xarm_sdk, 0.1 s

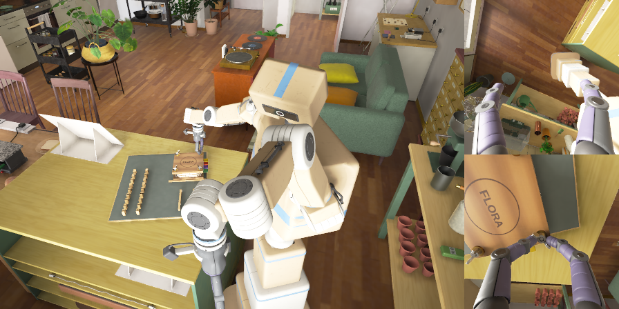R 247 -688 98, 1 0 -100, -45 -89 0, 14, tips 0 -16 146, 0 15 147. L 339 423 615, 0 0 -100, 0 -100 0, 126, tips 0 75 146, 0 -74 147. Base. Camera 371 775 1241, -16 -76 -63, -97 22 -1
right.set_servo_cartesian([247.4, -687.9, 97.9, -180.0, -0.3, -27.0])
right.set_gripper_position(98)
right.move_thumb(0.0, -15.8, 146.2)
right.move_index(0.0, 15.3, 146.9)
left.set_servo_cartesian([338.8, 423.2, 615.4, -180.0, 0.1, 0.0])
left.set_gripper_position(850)
left.move_thumb(0.0, 74.5, 146.0)
left.move_index(0.0, -74.1, 146.5)
base.move(0.0, 0.0, 0.0)

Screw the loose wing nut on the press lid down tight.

right.set_servo_cartesian([247.6, -688.9, 107.7, -179.9, -0.3, 2.0])
right.set_gripper_position(84)
right.move_thumb(0.0, -13.8, 145.2)
right.move_index(0.0, 13.3, 145.9)
left.set_servo_cartesian([339.1, 423.0, 615.4, -180.0, 0.1, 0.0])
base.move(0.1, 0.1, 0.0)
